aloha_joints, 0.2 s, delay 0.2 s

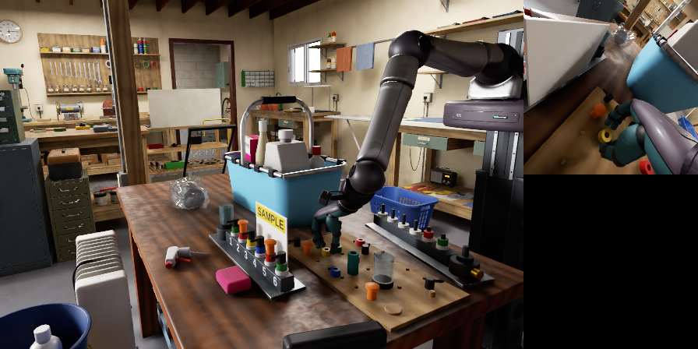R joints 1 85 14 62 111 -56 -42, 626 -49 35, 0 0 -100, 8 -100 0, 31, tips 15 24 124, 24 70 125, 7 70 126, -10 40 66, -22 39 60. Torso joints 846. Base. Camera 1165 652 435, -44 -87 -22, -89 45 -3
[0.022, 1.491, 0.244, 1.075, 1.945, -0.980, -0.739, 0.32, 0.015, 0.024, 0.124, 0.024, 0.070, 0.125, 0.007, 0.070, 0.126, -0.010, 0.040, 0.066, -0.022, 0.039, 0.060, 0.846, 0.000, 0.000, 0.000]

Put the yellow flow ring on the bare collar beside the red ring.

[0.021, 1.509, 0.242, 1.059, 1.942, -0.977, -0.737, 0.33, 0.015, 0.024, 0.124, 0.024, 0.070, 0.125, 0.007, 0.070, 0.126, -0.010, 0.040, 0.066, -0.021, 0.039, 0.059, 0.846, 0.000, 0.000, 0.000]
